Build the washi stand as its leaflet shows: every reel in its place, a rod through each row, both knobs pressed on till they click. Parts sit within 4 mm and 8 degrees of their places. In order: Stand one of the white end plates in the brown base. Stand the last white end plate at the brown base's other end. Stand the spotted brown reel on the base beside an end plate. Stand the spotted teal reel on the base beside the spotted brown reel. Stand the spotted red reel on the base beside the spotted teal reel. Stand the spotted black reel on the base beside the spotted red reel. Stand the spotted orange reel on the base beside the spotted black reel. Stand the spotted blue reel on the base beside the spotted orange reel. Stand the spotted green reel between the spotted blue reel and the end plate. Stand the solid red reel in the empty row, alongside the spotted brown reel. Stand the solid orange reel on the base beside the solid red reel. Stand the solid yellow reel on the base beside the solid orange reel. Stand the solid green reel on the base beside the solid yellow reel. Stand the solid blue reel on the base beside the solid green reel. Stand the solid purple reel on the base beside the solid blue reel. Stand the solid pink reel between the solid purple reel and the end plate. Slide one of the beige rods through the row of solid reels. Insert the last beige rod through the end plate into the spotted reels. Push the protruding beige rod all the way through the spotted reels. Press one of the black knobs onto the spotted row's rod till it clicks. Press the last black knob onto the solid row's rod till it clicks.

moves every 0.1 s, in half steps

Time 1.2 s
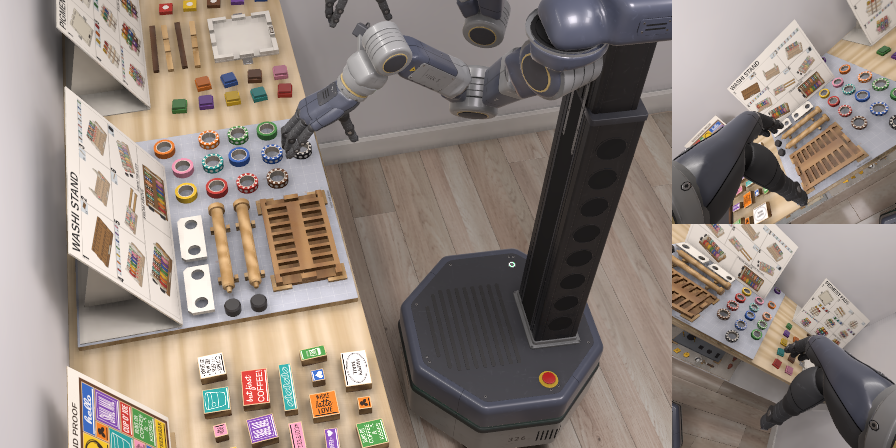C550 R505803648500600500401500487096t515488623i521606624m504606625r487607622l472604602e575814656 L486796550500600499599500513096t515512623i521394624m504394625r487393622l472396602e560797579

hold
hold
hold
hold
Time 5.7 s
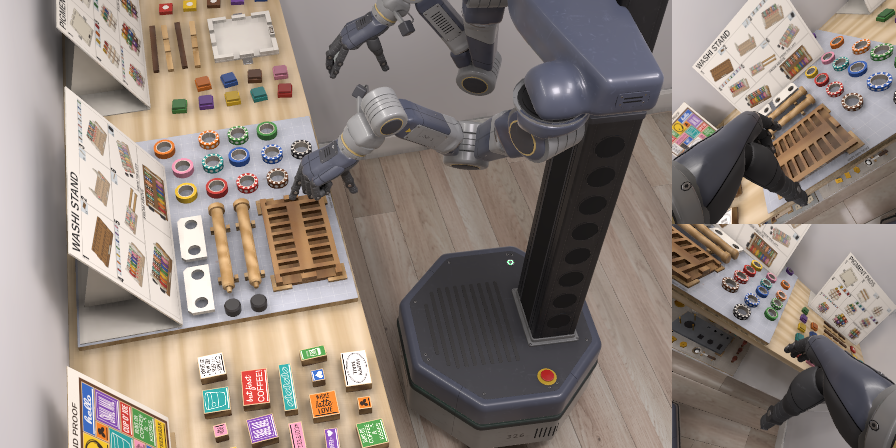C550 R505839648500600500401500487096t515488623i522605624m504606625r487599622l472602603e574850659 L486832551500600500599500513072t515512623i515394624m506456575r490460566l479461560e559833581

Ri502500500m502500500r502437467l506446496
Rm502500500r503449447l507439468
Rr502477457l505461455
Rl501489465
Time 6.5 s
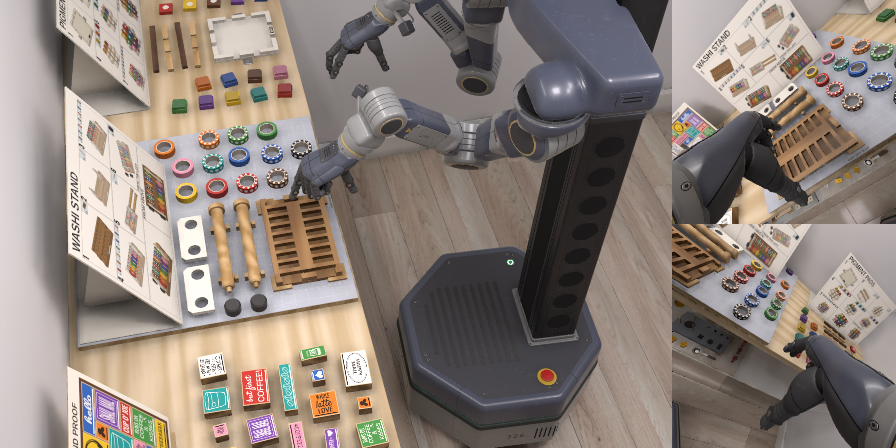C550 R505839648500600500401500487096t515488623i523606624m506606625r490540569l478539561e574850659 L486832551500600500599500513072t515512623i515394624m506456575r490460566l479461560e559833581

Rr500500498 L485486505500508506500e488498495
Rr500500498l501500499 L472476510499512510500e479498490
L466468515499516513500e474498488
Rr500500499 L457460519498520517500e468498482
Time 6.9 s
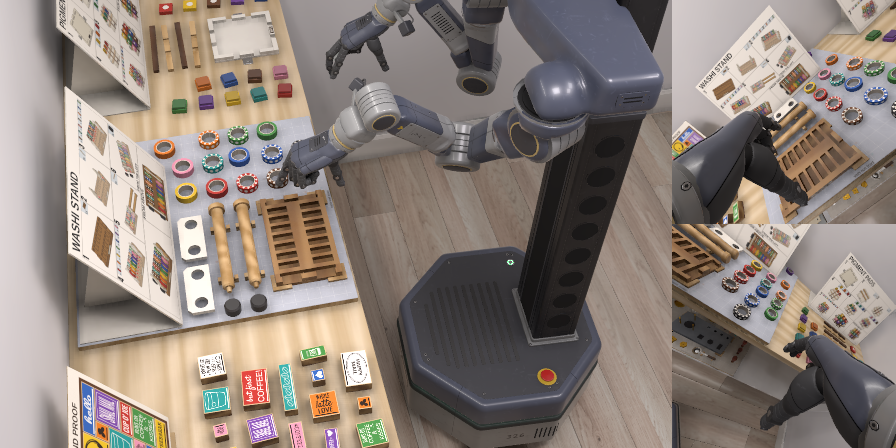C550 R505839648500600500401500487096t515488623i523606624m506606625r490540567l479539560e574850659 L479826554492600499600508502072t515512623i515394624m506456575r490460566l479461560e555832580

L450452521497524521500e463498476
L448444524496528523500e458496472
L445440527493532526500e455494463
L444436525491536526500e451494455
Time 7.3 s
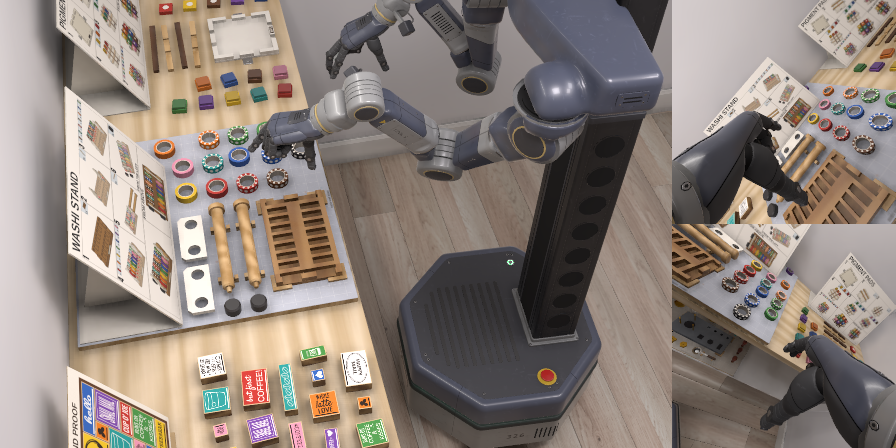C550 R505839648500600500401500487096t515488623i523606624m506606625r490540567l479539560e574850659 L466814559474597498595525479072t515512623i515394624m506456575r490460566l479461560e546831573

L446436525488536526500e450492448
L451440523483538525500e450492441
L456448523482538524500e453492432
L460458518480538520500e456492425
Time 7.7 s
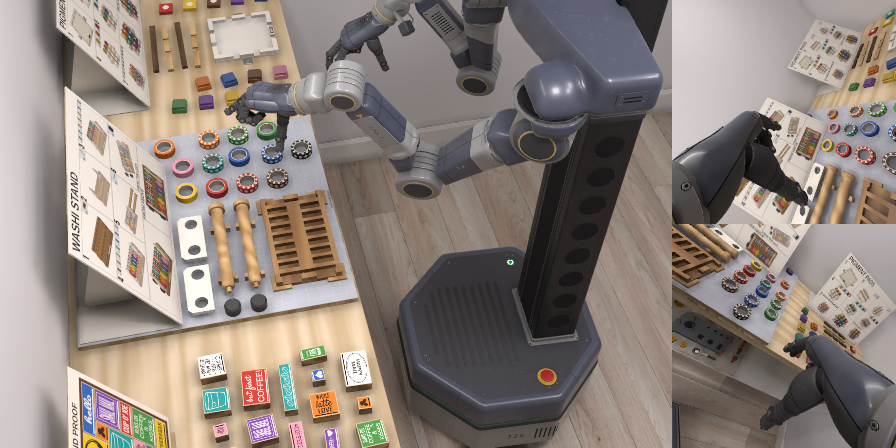C550 R505839648500600500401500487096t515488623i523606624m506606625r490540567l479539560e574850659 L454801565457590495579535449072t515512623i515394624m506456575r490460566l479461560e534829561

L465472512477538517500e462490419
L471488506477538512500e468490414
L474502499478536507500e474488411
L479518490479532503500e482488408
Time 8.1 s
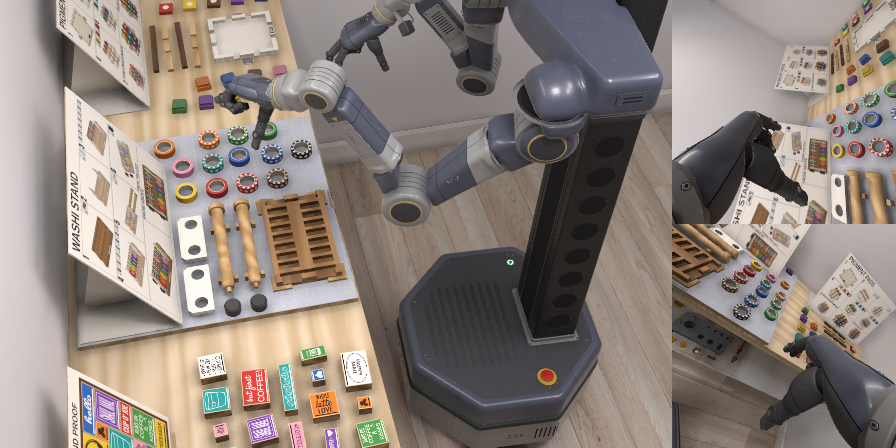C550 R505839648500600500401500487096t515488623i523606624m506606625r490540567l479539560e574850659 L446800566449586492559528424072t515512623i515394624m506456575r490460566l479461560e527826542

L486532480480530499500e491488407
L489544470481526494500e498486408
L493554459485522490500e505486412
R503500500 L498558453488520487500e510486418
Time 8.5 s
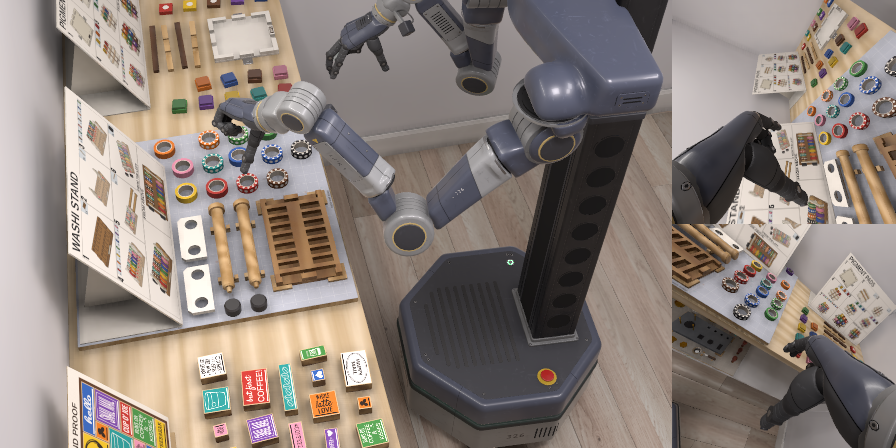C550 R505839648500600500401500487096t515488623i523606624m506606625r490540567l479539560e574850659 L444810558453587489545513411072t515512623i515394624m506456575r490460566l479461560e526823522

L502560449491516486500e515486425
L506558447492510485500e519486432
L509554447495508485500e520486440
L511548451496506486500e519488450
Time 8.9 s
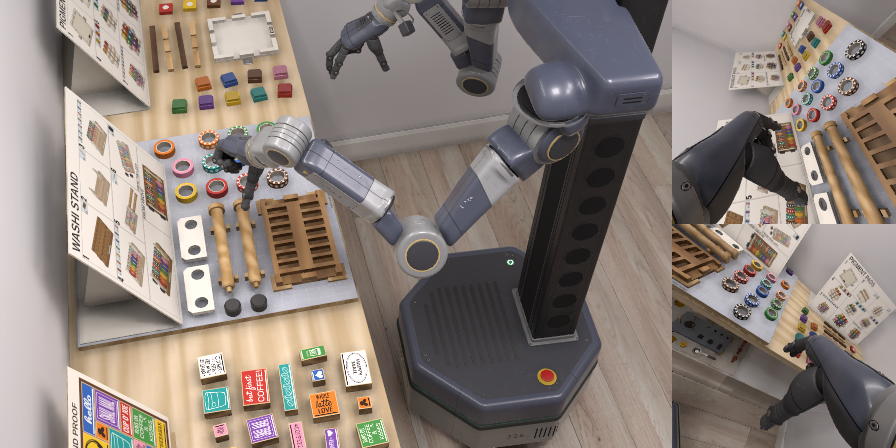C550 R505839648500600500401500487096t515488623i523606624m506606625r490540567l479539560e574850658 L445823547462592488538503408072t515512623i515394624m506456575r490460566l479461560e530820507

L511542457498504487500e518490458
L510532464499502492500e516492466
L511524472500500494500e513494476
L507514482500500494500e506496487
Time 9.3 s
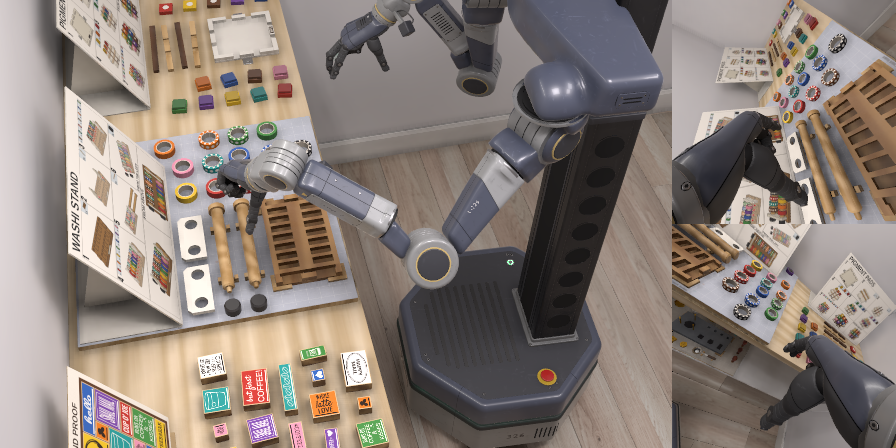C550 R505839648500600500401500487096t515488623i523606624m506606625r490540567l479539560e574850658 L448830539468594487537500407072t515512623i515394624m506456575r490460566l479461560e534818499

L504506493e501498496
hold
hold
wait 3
L504498501
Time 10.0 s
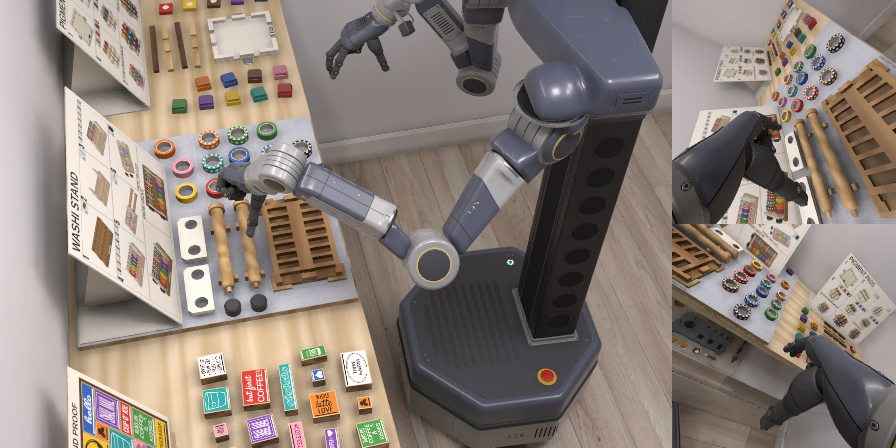C550 R505839648500600500401500487096t515488623i523606624m506606625r490540567l479539560e574850659 L448831539468594487537500407072t515512623i515394624m506456575r490460566l479461560e534818498

hold
hold
R501498498t500501500i501498501m500499500 Lt500499500i500501500
R496494486t500509501i501488501m500491500 L493504502500502500500t500491502i500509502
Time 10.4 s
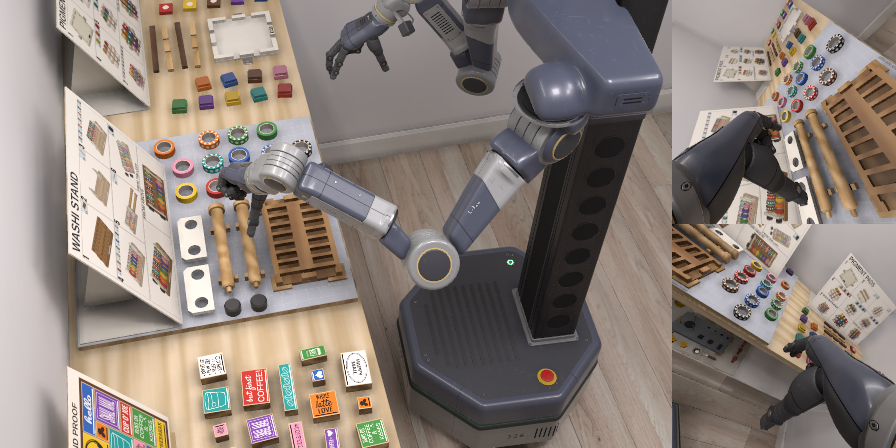C550 R505839647500600500401500487096t515488623i524604625m506606625r490540567l479539560e574850659 L448831539468594487537500407070t515511623i515396624m506456575r490460566l479461560e534818498

R488486471t500512501i500486501m500488500 L481514507500504503500t500488501i500512501
R476476448500502500500t500514501i500488500m500488500e429460603 L464526511500508503500t500485501i500515501
R465468427500504500500t500510501i500490500m500488500e383432623 L450538512500510503500t500489500i500512500
R460464418500506500500t500507500i500489500m500488500e342412596 L439544516499510504500t500496500i500505500
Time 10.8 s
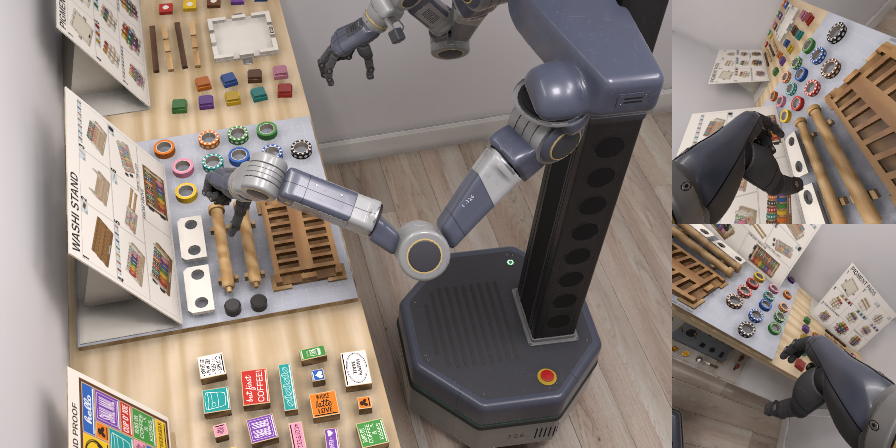C550 R498833635501600501401501489069t515504625i524587626m506589625r490540567l479539560e558841679 L438838542466594489531500405046t515495625i516413625m506456575r490460566l479461560e530817502

R458462411499510502500t500506500i500489500m500488500e325400546 L433550519499512504500t500495500i500503500
R455456403499512502500t500507500i500489500m500488500e324390504 L433554516499514504500t500493500i500506500m500500499r500500499l500500499
R454452394497512500500t500510500i500490500m500488500e335374468 L437554514498512506500t500499500i500501500m500500499
R452450387497512500500t500510500i500494500m500495500e354366445 L450548512499510507500t500496500i500505500
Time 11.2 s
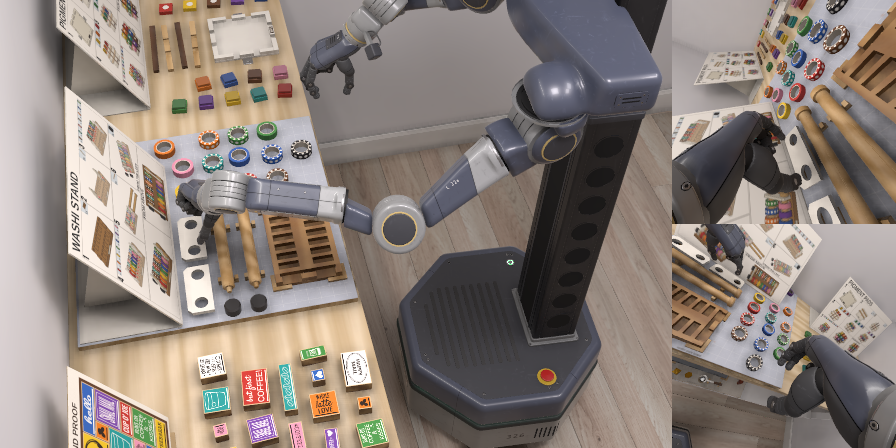C550 R488824613501600501400501497045t515514625i524573626m506574625r490540567l479539560e520816681 L423850545463593491522500402040t515491625i516416625m506456574r490460566l479461559e521810512

R452450387499508502500t500510500i500496500m500495500e383362433 L472536508t500501500i500498500m500500501
R451448389t500501499i500497499r500501499e414362428 L492522503500502503500m500500501l500500501
R451448389499498502500t501513497i499491498m500490497r500501498l500500498e440366429 Lr500500501
R450450390497492500500t500503500i500500499m500499500r500500499l500499500e461396426
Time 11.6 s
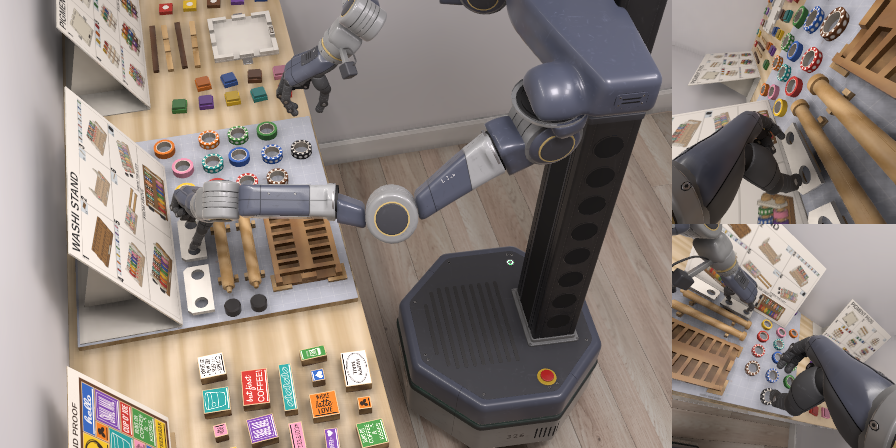C550 R476813588500600501400500499028t515524623i523566624m506567624r490540566l479540559e499786665 L421854546462592492520500402041t515491625i516415625m506456575r490460566l479461560e518808516

R448450392497486500500t501512498i500496499m500496498r500500499l500500499e474436417 L503498500
R447452390499482502500t499498501i500505501m500504501r500500501l500500501e484462409 Le498496506
R447452390499482502500i500503501e491466407
R449454394499482502500t499495501
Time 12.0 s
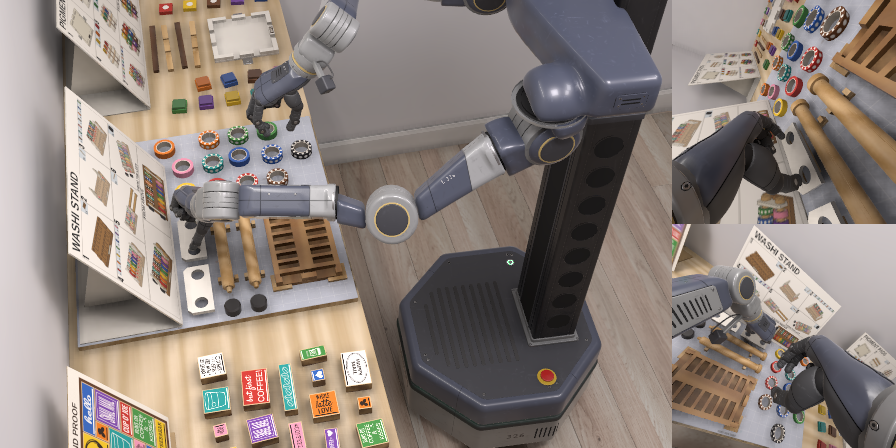C550 R465802563501600500401501486031t515524624i523570625m506570625r490540566l478539560e495773645 L420855546462592492520500402041t515491625i516415625m506456575r490460566l479461560e518809516

R453456401499486502500
R460462418499490502500
R471476445
R482488471
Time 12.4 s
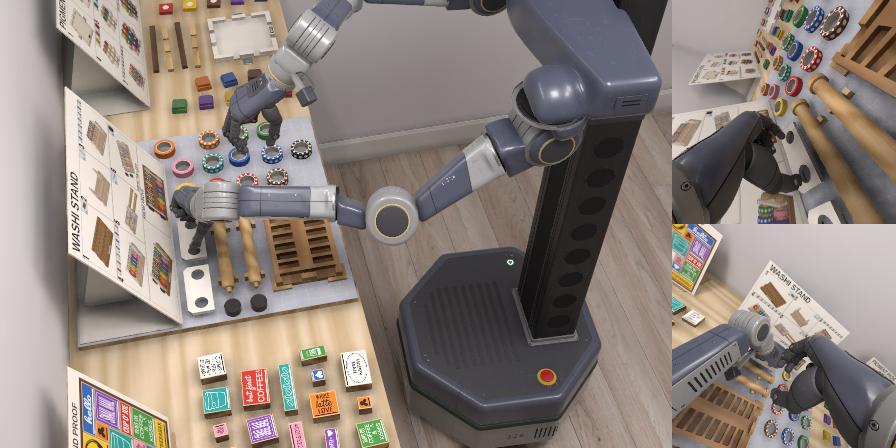C550 R457794546501600500402501481032t515523624i523571625m506571625r490540566l478539560e497768626 L420855546461592492520500402041t515491625i516415625m506456575r490460566l479461560e518809516

R491496492
hold
hold
hold
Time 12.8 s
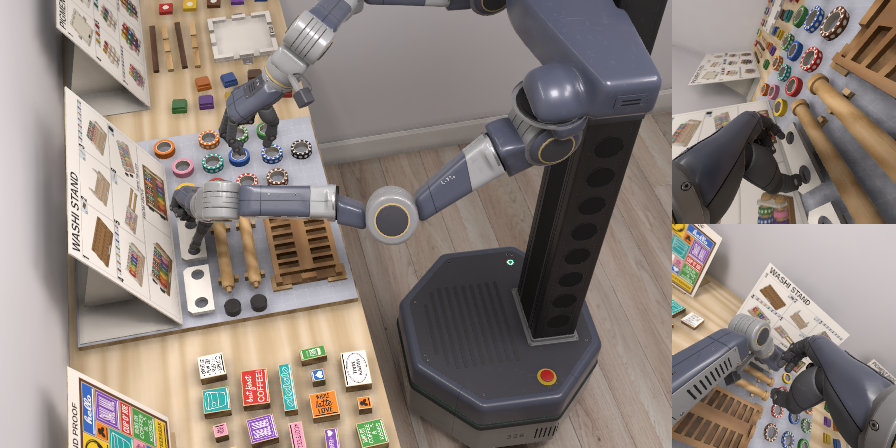C550 R456794546500600500402500480032t515523624i523571625m506571625r490540566l478539560e497768625 L420855546461592492520500402041t515491625i516415625m506456575r490460566l479461560e518809516

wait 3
R503500503
R505500504
hold
hold
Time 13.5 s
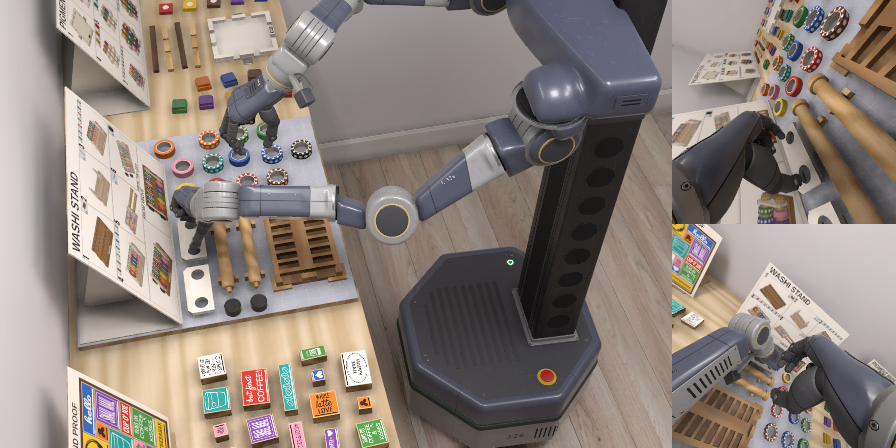C550 R456794546500600500402500480032t515523624i523571625m506571625r490540566l478539560e497768625 L420855546461592492520500402041t515491625i516415625m506456575r490460566l479461560e518809516

R502498501 L503510503t500498500i500502500
L503522503t500496500i500505500
L503524503
L503518503498500499500t500496500i500505500
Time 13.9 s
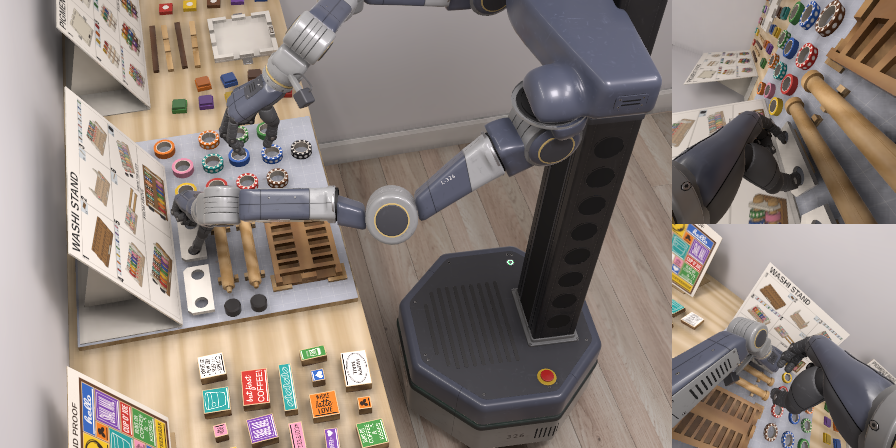C550 R456794546500600500402500480032t515523624i523571625m506571625r490540566l478539560e497768625 L420859546462592492520500402036t515488625i516419625m506456575r490460566l479461560e519810517

L504510501t500497500i500505500
Lt500497500i500505500
Lt500497500i500505500
Lt500496500i500505500
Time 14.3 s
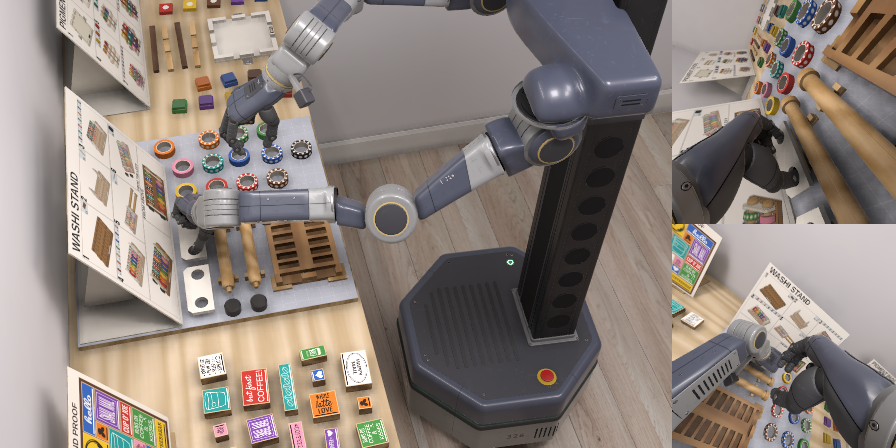C550 R456794546500600500402500480032t515523624i523571625m506571625r490540566l478539560e497768625 L421860546462592492520500402030t515485625i516425626m506456575r490460566l479461560e518810518

Lt500496500i500505500
L503494503t500495500i500505500
L506480502499500504500t500499500i500501500
L509466502498500509500t500492498i500508498m500500498r500500498l500500499
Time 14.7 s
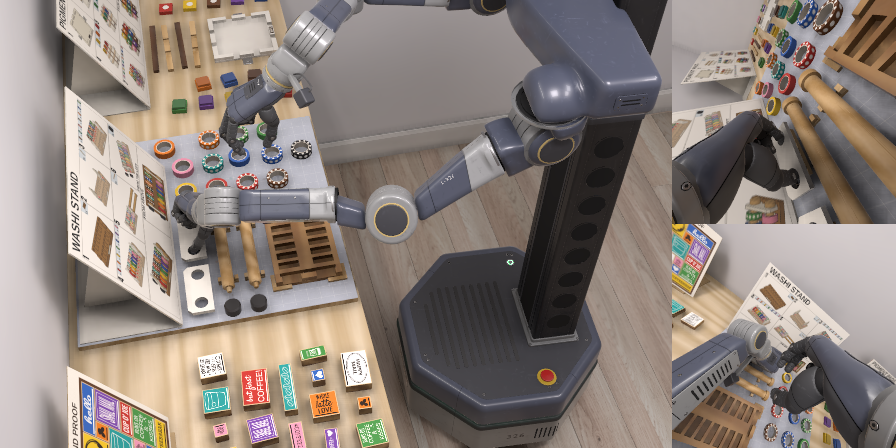C550 R456794546500600500402500480032t515523624i523571625m506571625r490540566l478539560e497768625 L421858546461592492520500402026t515483625i516428626m506456575r490460566l479461560e519811517

L514456502497496519500t501484497i502516496m500500497r500500497l501500497e529526467
L520450504494494529500t501479495i502520494m500500497
L526448504492494533500i502519495m500500497r500500497l501499497
L531448503490490536500t501479496i502520495m500500497r500500497l501500497
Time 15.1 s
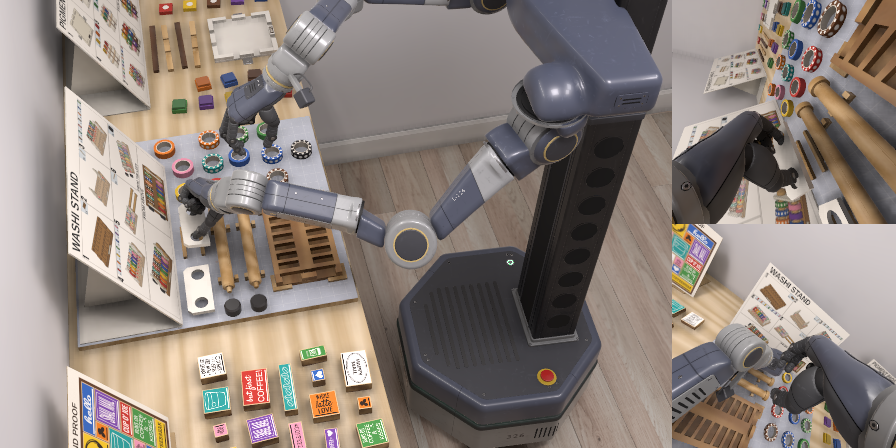C550 R456794546500600500402500480032t515523624i523571625m506571625r490540566l478539560e497768625 L424848546445582486524500403023t515481624i515429625m506456571r490460563l479461557e528819509

L540446506488486545500m500500497
L550444509485486551500m500500497r500500497l500500498
L559444509480488557500
L563444504479490561500m500500497r500500497l500500498
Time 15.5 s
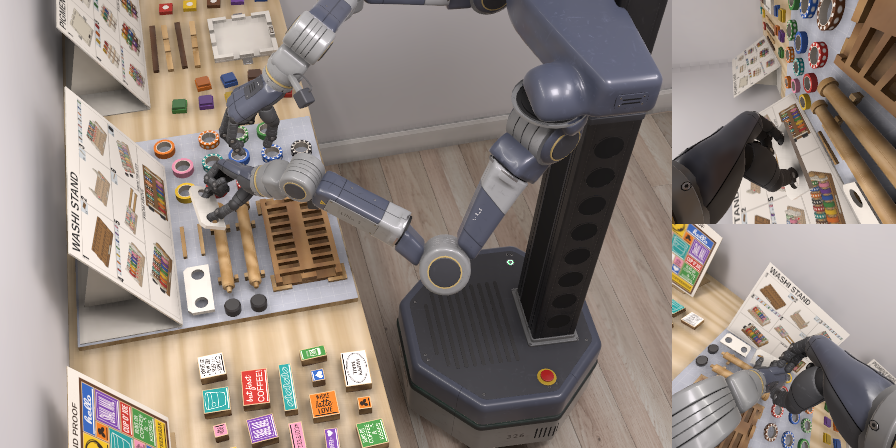C550 R456794546500600500402500480032t515523624i523571625m506571625r490540566l478539560e497768625 L433835547421554471534499406023t515481624i515429625m506456567r491460560l479461554e545834507

L564446503477500563500
L561450500477508563500m500500497r499499498l500499498
L554454499480512557500
L547458498482516551500
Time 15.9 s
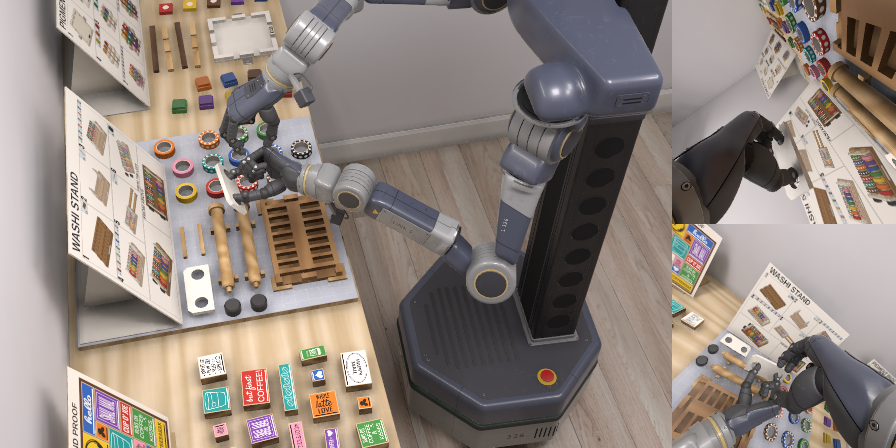C550 R456794546500600500402500480032t515523624i523571625m506571625r490540566l478539560e497768625 L446822547405508470530500405023t515481624i515429625m506456564r490459558l479460552e567846511

L544458498485516551500m500499498r500499499l500499499
L545458494487512552500
L543468493488510545500
L532478496491506532500r500499499l500499499
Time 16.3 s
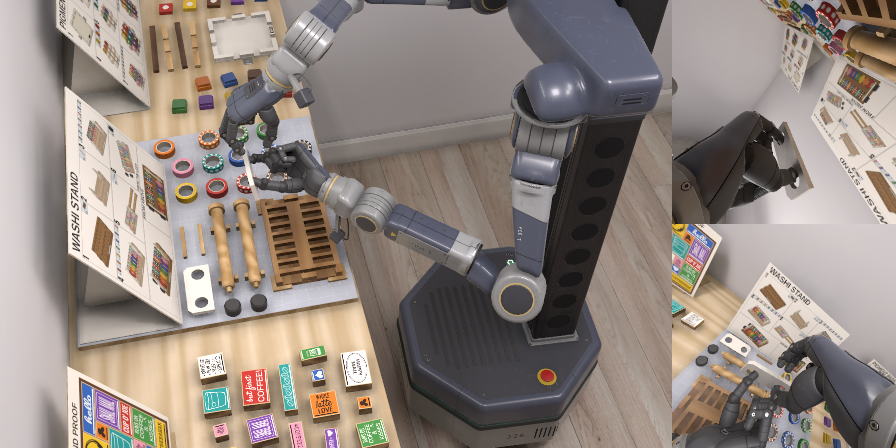C550 R456794546500600500402500480032t515523624i523571625m506571625r490540566l478539560e497768625 L456811546407469480521500402024t515481624i515429625m506455562r490459557l478459551e576838494

L518488500494502519500
L506496502
L500500500499500502500
L500500500
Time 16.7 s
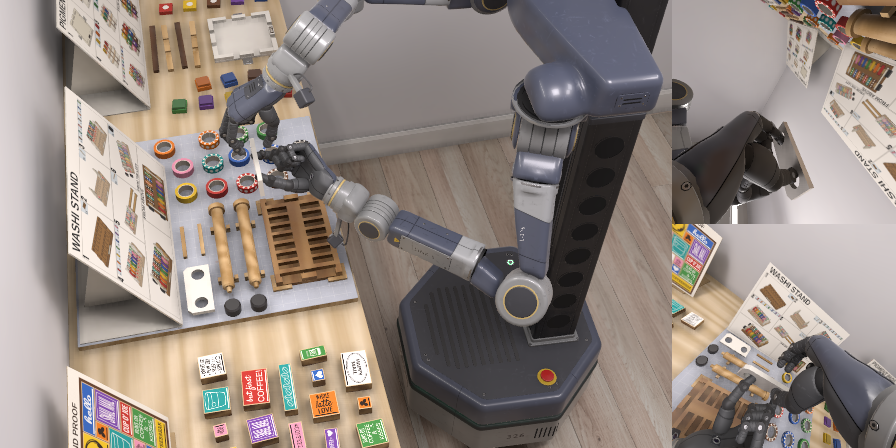C550 R456794546500600500402500480032t515523624i523571625m506571625r490540566l478539560e497768625 L458809546410461482520500402024t515481624i515429625m506455562r490458556l478458550e577836491

hold
hold
R503510503500498500500t500505500i500496500m500496500
R503524503
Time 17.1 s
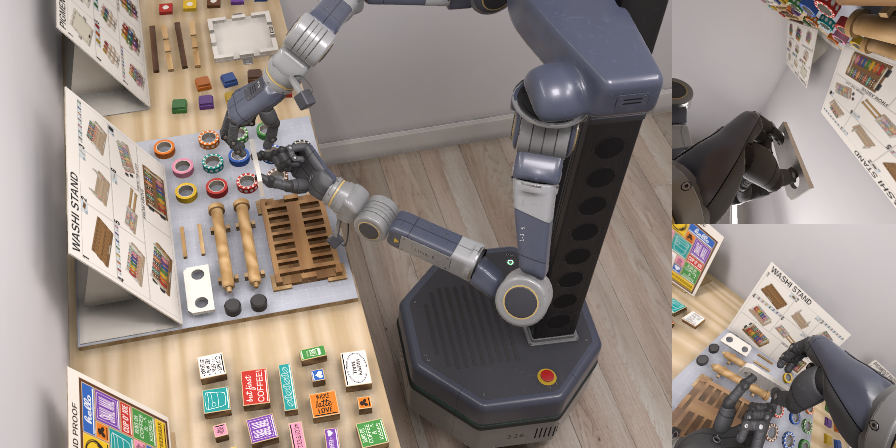C550 R457796546500600500402501480028t515525624i524569625m506569625r490540566l478539560e497768625 L458809546410461482520500402024t515481624i515429625m506455562r490458556l478458550e577836491

R500532503500498497500i500495500m500496500
R500534500t500504500i500495500m500496500
R502526501498500499500i500495500m500496500
R503518503498500499500t500503500i500495500m500496500
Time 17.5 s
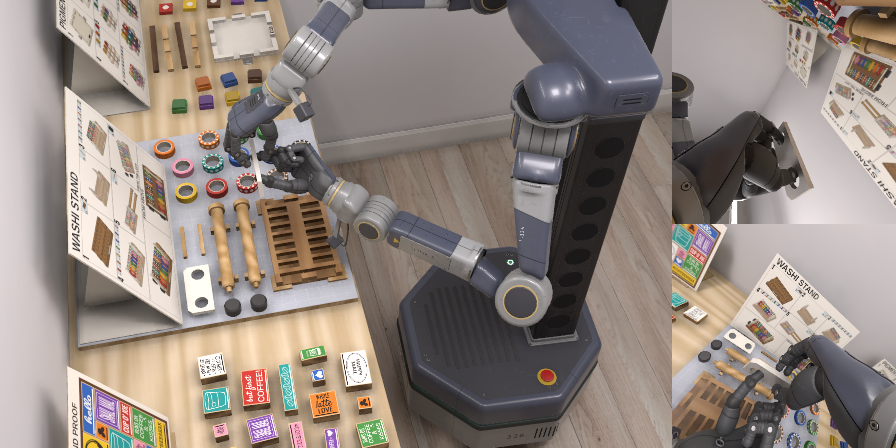C550 R456803546502600500402502479018t515530624i524563625m506564625r490540566l478539560e496772626 L458809546410461482520500402024t515481624i515429625m506455562r490458556l478458550e577836491

Rt500503500i500495500m500496500e499498502
Rt500503500i500495500m500496500
R502498501t500504500i500495500m500496500
Rt500504500i500495500m500496500
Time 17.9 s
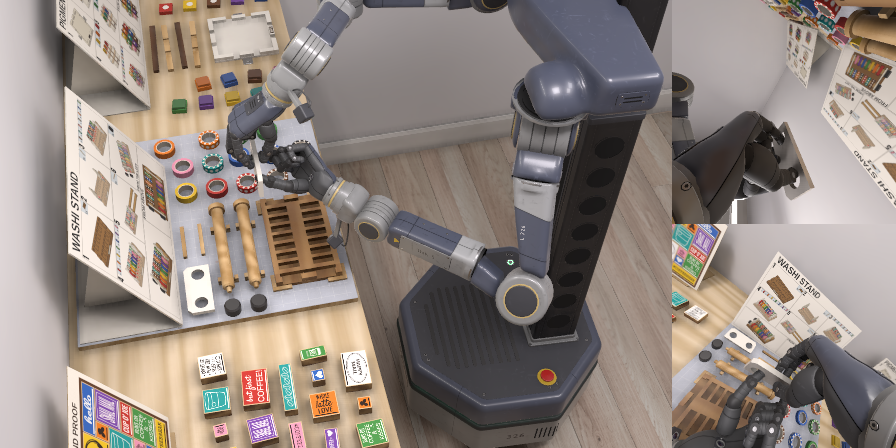C550 R456804546502600500402502479009t515534624i524557626m506559625r490540566l478539560e496772627 L458810546410461482520500402024t515481624i515429625m506455562r490458556l478458550e577835491

Rt500504500i500495500m500496500
Rt500504500i500499500m500496500
Rt500499500m500496500
Rt500501500i500498499m501500500
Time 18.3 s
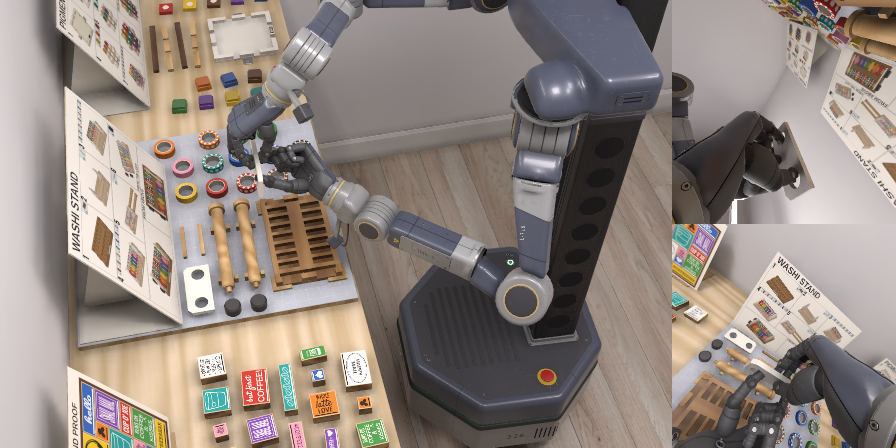C550 R456804545502600500402502479006t515534625i524556626m506555625r490540566l478539560e496772627 L458810546410461482520500402024t515481624i515429625m506455562r490458556l478458550e577835491

Rt501509497i499493498m500498498r500500499l500500499 Lt502485497i502516496r500499500
Rt501517494i498490497m500495497r500500497l501500497 L503498503t501495499i501505499
Rt502522492i497488496m499492496 Lt500501500i500499500r500501500
Rt502520492m499492496r500500497 L506498502t500502500i500498500r500501500
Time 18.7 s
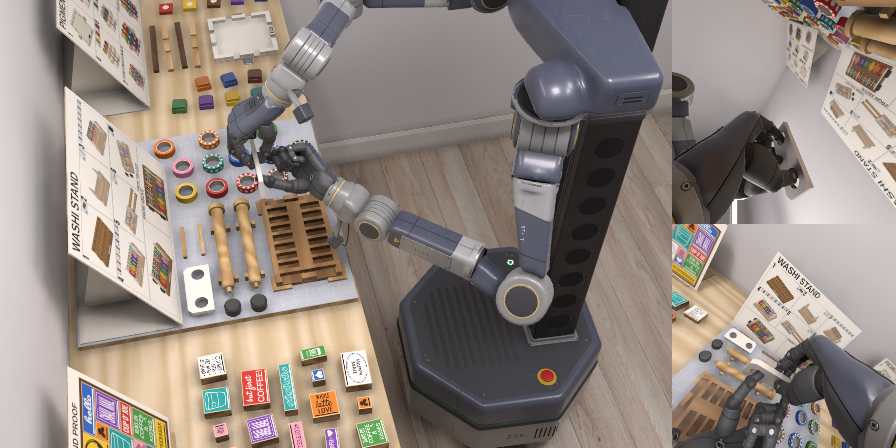C550 R456804545502600500402502479003t515537624i524555626m506555625r490540564l479539557e496772627 L458809546410461482520500402026t515482624i515427626m506455562r490458556l478458550e577835491

Rt502519493i497488495m499491496r500500497l501500498 L507498504t500503500i500497500
Rl501500498 L515502505t500504500i500496500
Rr500500497l500500498 L522504506t500510500i500488500m500501505r500501502l501502502
Rr500500497l500500498 L533506502t500508500m500501506r500501506l501502505
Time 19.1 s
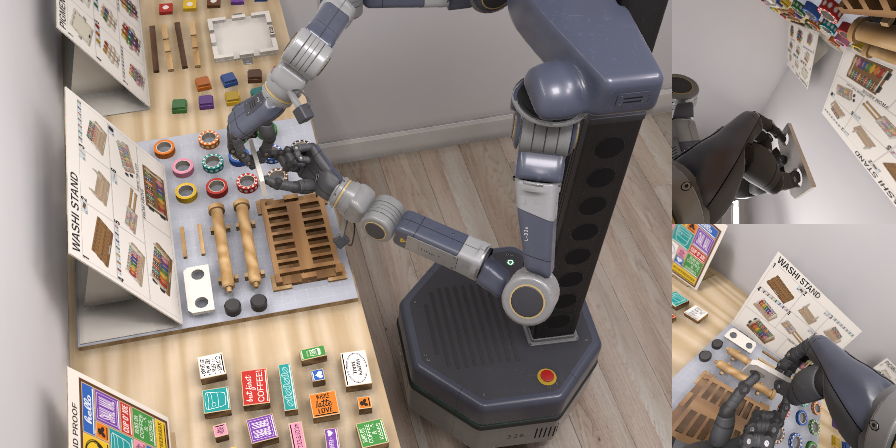C550 R456804545502600500402502479003t515537624i524554626m506555625r490540561l479540555e496772627 L462810547410461482520500402037t515489624i515419626m506456565r490459557l478459551e580836492

R502500504500498500500 L539510497t500505500i500493500m500500506
R500504518502492501500t503519493r500501497l500501498 L532512485500500494500m500500506l500501506
R498510536502482501500 L519512469502498486500m500500506r500500502
R494522559504464501500 L514520441503496466500r500500502l500500504
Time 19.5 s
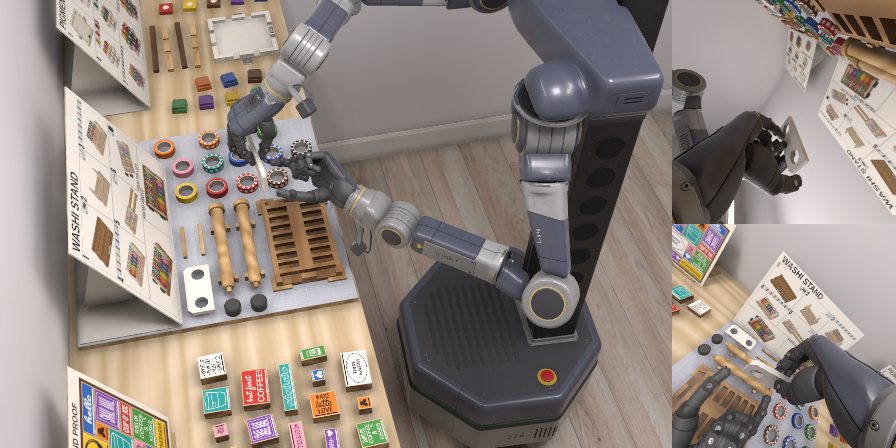C550 R456806551502600501405502468003t515537624i524554626m506555625r490541558l479540552e495774632 L467814541407469481521499402042t515492624i515415626m506456573r490459562l478461558e588834489

R495534575506448500500r500501499l500501499 L511532420505492449500r500500502
R506540566504442495500e501540588 L493538425505488436500r500500502e506484478
R518544547504440493500e506538566 L472540441506484429500r500500502e459510499
R523548531504438495500r499501499l500501499e509542550 L449544461508484427500
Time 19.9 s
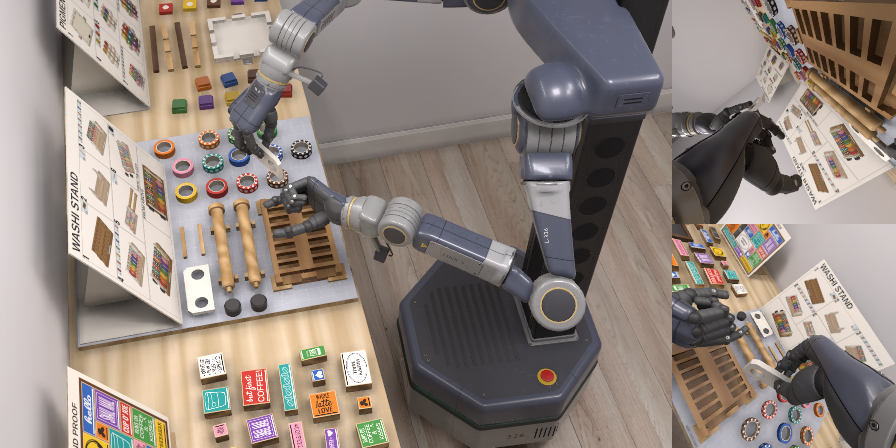C550 R457815563503600506428506431003t515537624i524554626m506555625r490541557l478541552e495783650 L464824525406518471527491404042t515492624i515415626m506456574r490459565l478461560e588829483

R528550522500434500500 L427548471510484427500
R533552520499432507500 L415548482516490432500
R535550520497434516500 L413546488521496442500
R538546520496438523500 L420542489524502452500
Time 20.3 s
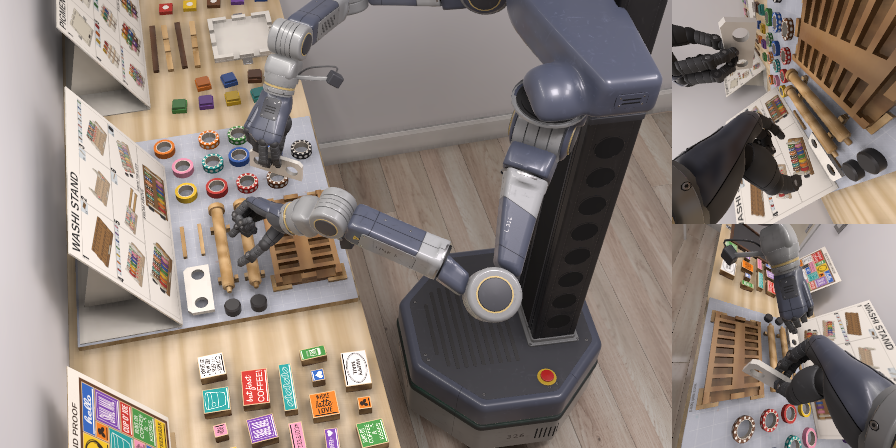C550 R464827567492600504470502404003t515537624i524554626m506555625r490542556l478542551e499795660 L445837521428564473528490404042t515492624i515415626m506456574r490459565l478460560e559818479

R537542519498442527500e524542539 L427540487523506459500
R532540515497448524500e522534532 L434540485520506465500
R526538512500458518500 L446540483516506469500
R522536511501464514500 L458540482514504472500
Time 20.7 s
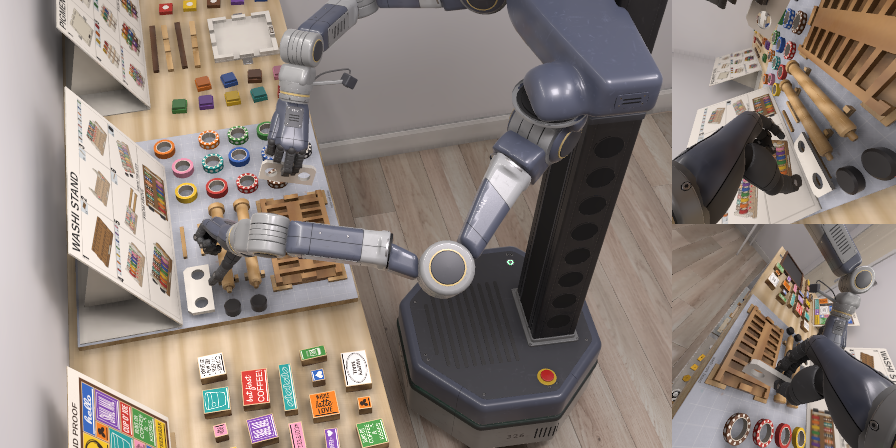C550 R470836570475597497507499400003t515537624i524554626m506555625r490542556l478542551e504803667 L432847518447584487521498402042t515492624i515415626m506456574r490459565l478460560e539809485

R519536511501468514500 L465538480511504475500
R515536507501478508500 L473534482507502477500
R509534505500490503500 L481526486504500483500
R503522503 L491514492502500491500
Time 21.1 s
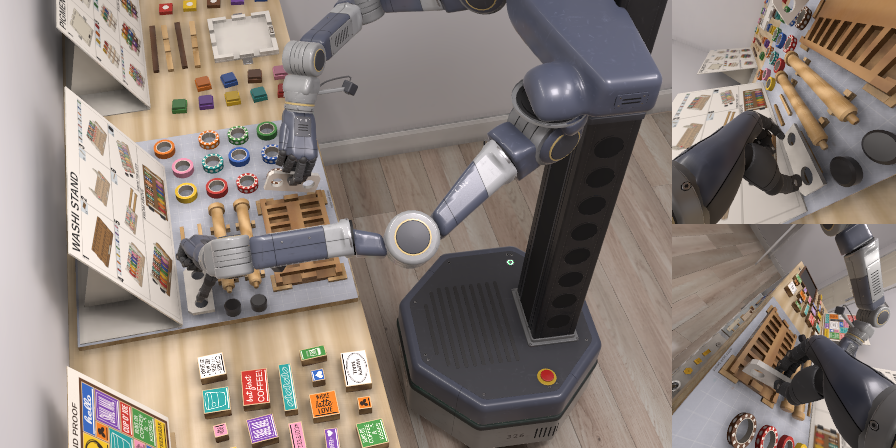C550 R472843571470595493520500402003t515537624i524554626m506555625r490542556l478542551e507808669 L427854515461592493520501402042t515492624i515415626m506456574r490459565l478460560e526802496

hold
hold
hold
hold
hold
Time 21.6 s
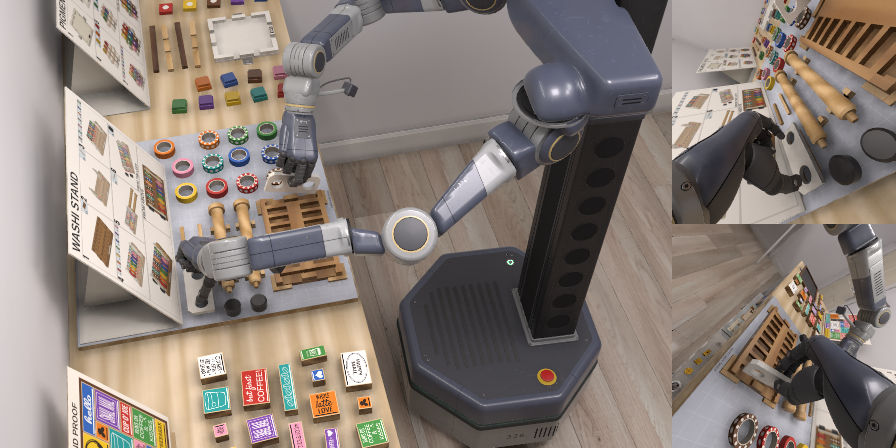C550 R472844571470595493520500402003t515537624i524554626m506555625r490542556l478542551e507809669 L427855514461592493520500402042t515492624i515415626m506456574r490459565l478460560e525802498

R500504500498502499500 L504510501498500499500t500496500i500503500
R498508499497504500500 L506522500i500504500
R498510499 L506524500t500496500i500504500
R501510498 L504520501500498500500t500496500i500504500
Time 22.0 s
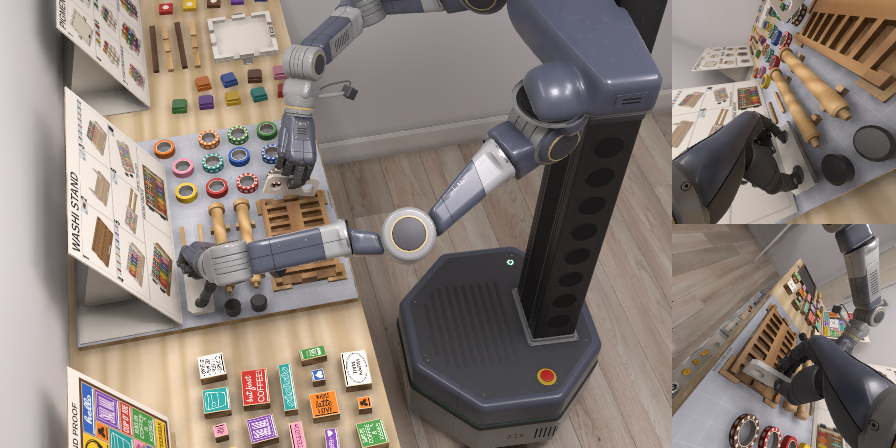C550 R471845571470595493519498402003t515537624i524554626m506555625r490542556l478542551e508810669 L427859514462592492520500402037t515489624i515418626m506456574r490459565l478460560e524803499

R504508495 L505510504i500505500
R507502495 Lt500497500i500505500
R510498498e497494500 Lt500496500i500505500
R513500501500500497500 L503498500t500496500i500505500
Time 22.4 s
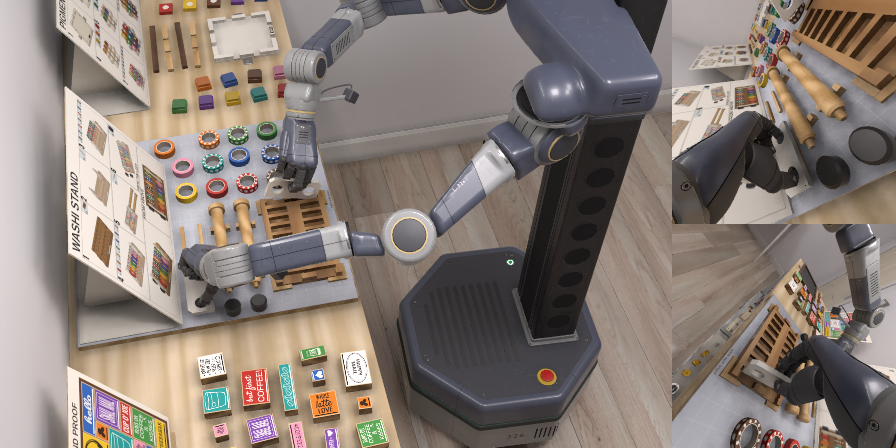C550 R472846570470595493519499402003t515537624i524554626m506555625r490542556l478542551e508810669 L427860514462592492520500402030t515485624i515424626m506456574r490459565l478460560e525804499

R502506501502498486500 Lt500496500i500506500
R490510499505498476500 L503494503t500496500i500506500
R489510498505498473500 L504480501497500503500t500499500i500502500
R491508498504500477500 L507466501495500509500t501492499i501508498m500500499l500500499
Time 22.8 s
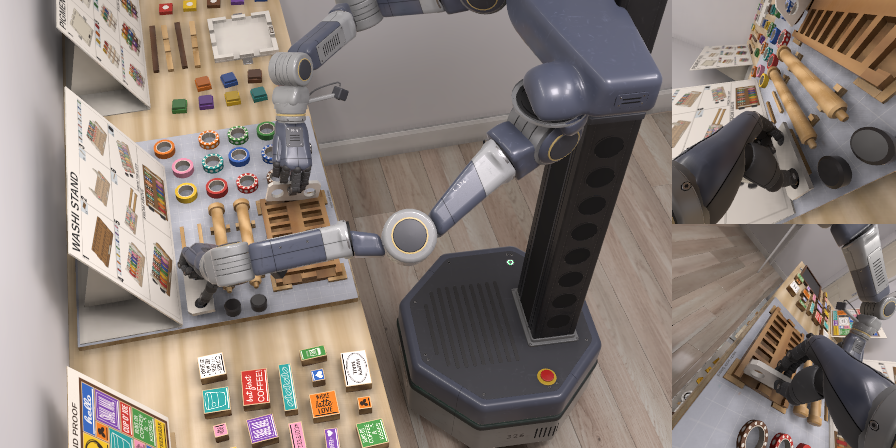C550 R471849570485599495520498402003t515537624i524554626m506555625r490542556l478542551e506809665 L427859514461592491520499402026t515483625i515428626m506456574r490459565l478460560e525804498

R494504500504500483500 L515456505490502518500t501484497i502515496m500500497r500500497l500500497
R496504502503500487500 L521448513483502525500t501479495i502520494l501500497e549512450
R497504500502502489500 L524446515482502530500i502519495m500500497e550508451
R497504500502502489500 L528446522475504534500t501479495i502520494m500500497r500500497l501499498
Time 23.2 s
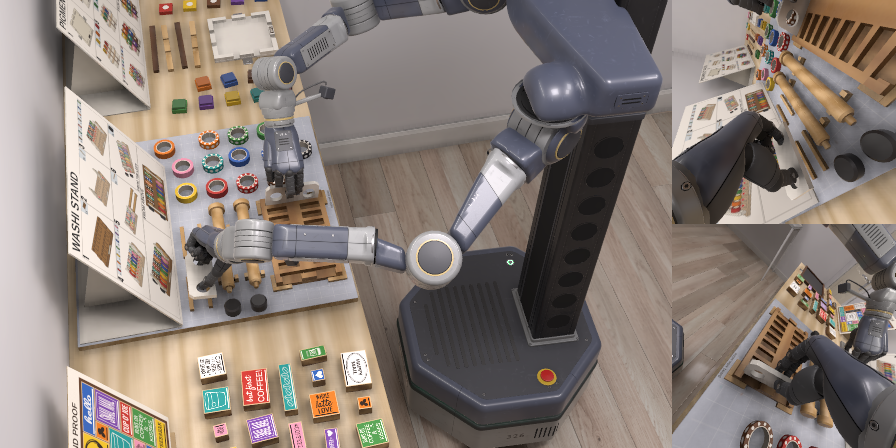C550 R470850570497600498519499402003t515537624i524554626m506555625r490542556l478542551e504808661 L430848516446582482520492402023t515481624i515429625m506456571r490459563l479460557e536806487

R497508500502500491500 L536446534466506539500m500500497l501500498
R496508502501500493500 L541444544462510544500m500500497r500500497l500500498
R500506503500502497500 L549446550465514552500i503520495m500500497r500500497l500500498
L553448554471518557500
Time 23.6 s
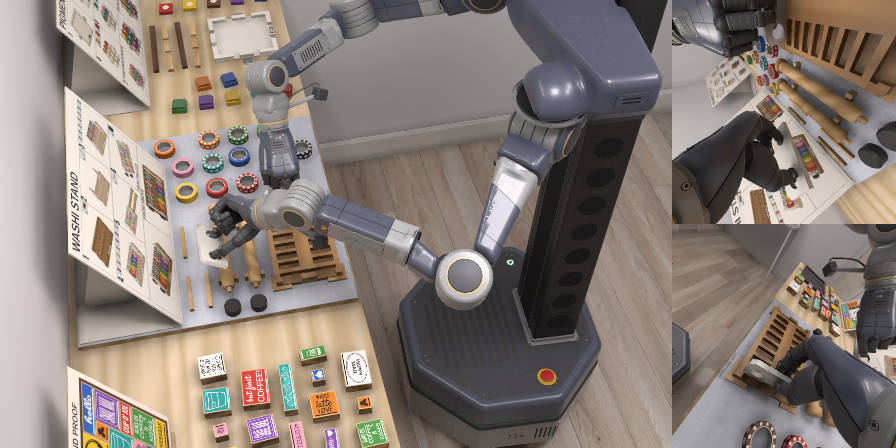C550 R469852570502600499518499402003t515537624i524554626m506555625r490542556l478542551e503808658 L438835523421552469520473406023t515481624i515429625m506456567r491459559l479460554e549810479

R503500503500500503500 L555446556485518563500m500500497r499499497l500499498
L552448553500518567500
L550448552513516570500
L548448552519512570500m500499498r500499499l500499498
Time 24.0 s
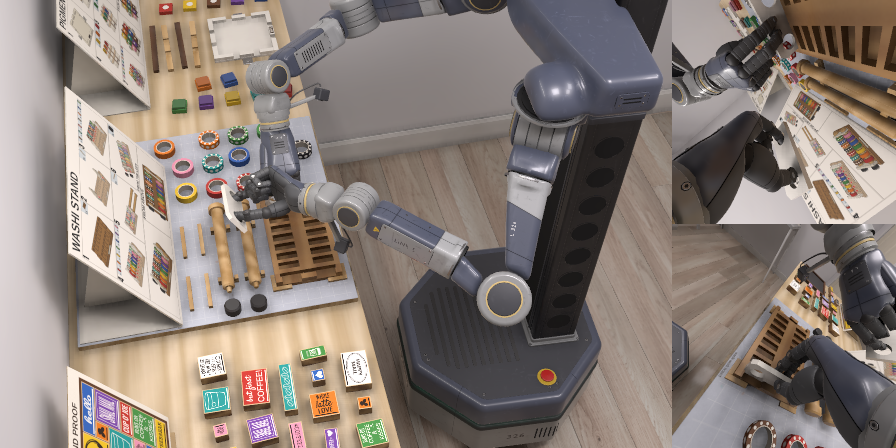C550 R469852570501600499518499402003t515537624i524554626m506555625r490542556l478542551e503808659 L448822535402506479520482404023t515480624i516429625m506456564r490459557l478459552e568826483

L543450551516508567500
L539456547511504560500
L529468533505502544500
L519480521499500526500
